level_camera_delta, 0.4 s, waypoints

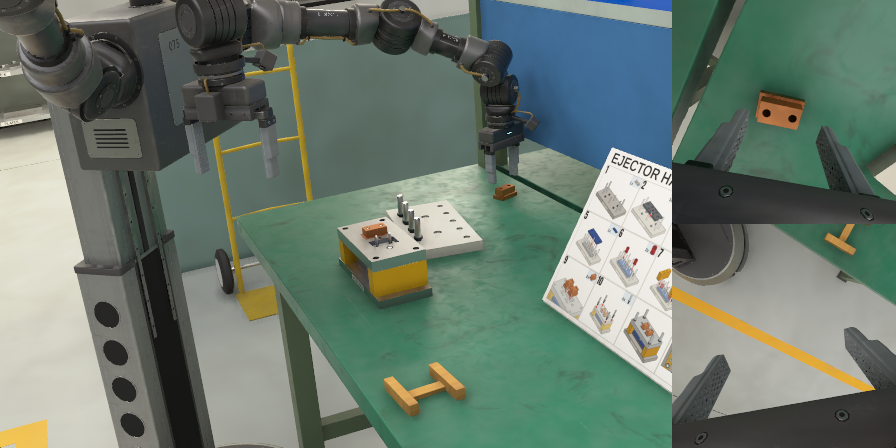R -181 347 1174, 0 100 0, 87 0 -48, 110. L 326 688 2014, 0 100 0, -79 -1 -62, 66. Base. Camera 1568, -4 36 93, 99 11 0

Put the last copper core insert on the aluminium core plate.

R499500500 L503537503501501499500
